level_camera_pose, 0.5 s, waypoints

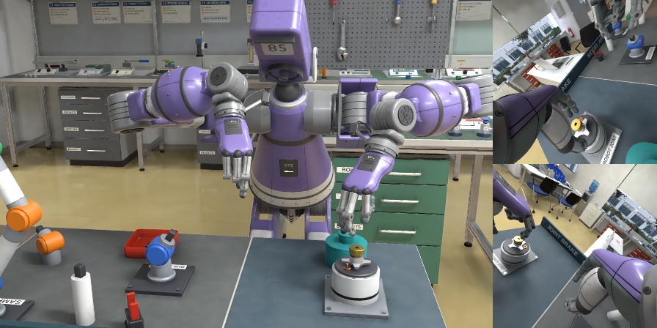R -15 348 1011, 0 100 0, 12 0 -99, 22, tips 15 21 124, 15 72 126, 6 43 74, -10 40 66. L 210 409 964, 0 100 -1, 63 1 78, 50, tips 15 -14 124, 24 -80 126, 7 -80 125, -10 -40 66. Base. Camera 558, 0 29 96, 100 1 0
R496587503500600500512500401022t500500500i500500500m500500500r500500500 L552602491500600499563501578050t500500500i500500500m500500500r500500500 B500500500

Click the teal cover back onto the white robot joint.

R496587503500600500512500401021m499501500 L554605518500600500591500541051
